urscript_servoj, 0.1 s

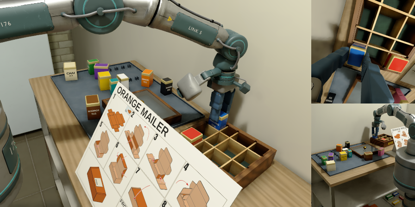R joints 9 74 38 0 68 -114, 788 -119 103, 0 0 -100, -96 -26 0, 37. Torso joints 258. Base. Camera 295 -666 565, 38 77 -51, 91 -42 4
servoj([0.1552, 1.2886, 0.6670, -0.0007, 1.1836, -1.9922])
rq_move(151)
set_torso([0.258])
set_base([0.000, 0.000, 0.0000])

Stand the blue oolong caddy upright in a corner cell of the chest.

servoj([0.1548, 1.3192, 0.6568, -0.0005, 1.1621, -1.9919])
rq_move(178)
